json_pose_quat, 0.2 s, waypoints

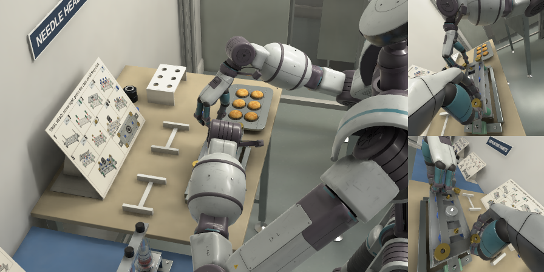R 577 -245 137, 0 -1 -100, 62 79 0, 20, tips 21 39 153, 34 79 155, 9 80 154. L 467 -36 135, 1 2 -100, -45 89 1, 20, tips 22 -37 153, 34 -77 155, 9 -77 154. Base. Camera 41 1201 1349, 28 -72 -64, -94 -35 -3
{"right": {"position": [0.577, -0.245, 0.137], "rotation": [0.003, 0.327, 0.945, -0.002], "gripper": 0.020, "thumb": [0.021, 0.039, 0.153], "index": [0.034, 0.079, 0.155], "middle": [0.009, 0.080, 0.154]}, "left": {"position": [0.467, -0.036, 0.135], "rotation": [0.008, -0.232, 0.973, 0.006], "gripper": 0.020, "thumb": [0.022, -0.037, 0.153], "index": [0.034, -0.077, 0.155], "middle": [0.009, -0.077, 0.154]}, "base": [0.000, 0.000, 0.000]}

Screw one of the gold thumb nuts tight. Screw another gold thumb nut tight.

{"right": {"position": [0.577, -0.245, 0.138], "rotation": [0.006, 0.508, 0.861, 0.001], "gripper": 0.005, "thumb": [0.023, 0.053, 0.149], "index": [0.032, 0.071, 0.153], "middle": [0.009, 0.075, 0.152]}, "left": {"position": [0.468, -0.037, 0.135], "rotation": [0.002, -0.034, 0.999, 0.002], "gripper": 0.004, "thumb": [0.023, -0.052, 0.150], "index": [0.033, -0.071, 0.153], "middle": [0.008, -0.070, 0.152]}}
